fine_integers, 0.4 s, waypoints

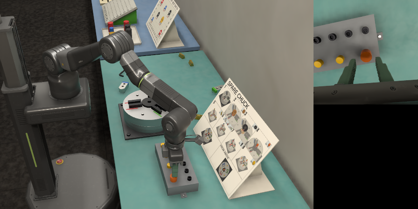R 464 -606 102, 0 0 -100, -10 -99 0, 40. Base. Camera 230 -1480 1051, 15 80 -59, 98 -19 0
46351,-60578,10237,31355,-1601,-21,3992,0,0,0

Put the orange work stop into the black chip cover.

46322,-60652,6373,31366,-1603,-30,3992,12,-18,1
